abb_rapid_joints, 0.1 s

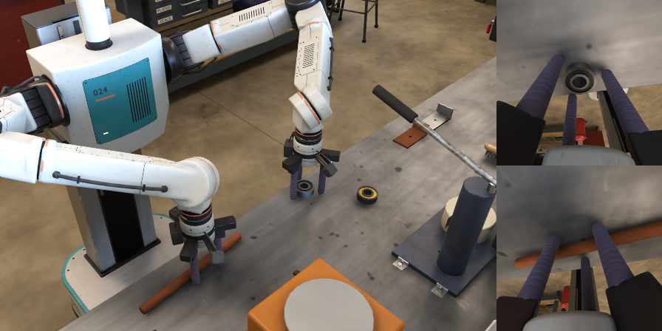R joints 120 31 58 99 89 86 -4, 601 -112 12, 0 0 -100, 57 -82 0, 60. L joints -57 129 -124 108 80 92 26, 571 242 13, 0 0 -100, 6 -100 0, 70. Torso joints 631. Camera 1206 -501 865, -59 51 -63, 66 75 -1
T_ROB_R: MoveAbsJ [120.4,31.2,57.9,98.8,89.1,86.1,-3.5], vmax, fine, tool0;
T_ROB_R: g_MoveTo 60.4;
T_ROB_L: MoveAbsJ [-56.6,129.4,-124.2,108.1,79.8,92.3,25.5], vmax, fine, tool0;
T_ROB_L: g_MoveTo 70.3;
Set_torso [631.2];

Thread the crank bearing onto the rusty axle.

T_ROB_R: MoveAbsJ [120.4,31.2,57.9,98.7,89.1,86.1,-3.6], vmax, fine, tool0;
T_ROB_R: g_MoveTo 27.2;
T_ROB_L: MoveAbsJ [-56.6,129.5,-124.1,108.0,79.9,92.3,25.5], vmax, fine, tool0;
T_ROB_L: g_MoveTo 37.2;
